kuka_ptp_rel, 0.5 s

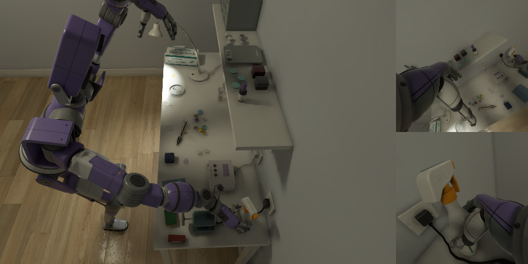R joints 103 31 -115 44 -158 31 -14, 776 -352 82, 73 27 -62, 34 -94 0, 71, tips 16 4 124, 22 89 125, 4 91 125, -13 88 121. L joints 170 25 -76 69 99 -115 48, 429 109 667, -5 0 -100, -100 0 5, 96, tips 15 12 123, 21 -106 124, 4 -106 125, -13 -107 122. Torso joints 414. Camera 525 -739 1194, 5 61 -79, 100 -5 3

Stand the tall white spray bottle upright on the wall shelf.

R: PTP_REL {A1 9.55, A2 6.25, A3 -1.78, A4 13.13, A5 6.26, A6 5.70, A7 -6.46}
R: GRIP(56.3)
L: PTP_REL {A1 -0.24, A2 0.28, A3 0.00, A4 0.54, A5 0.08, A6 0.11, A7 0.27}
SET_torso({t1 1.4})
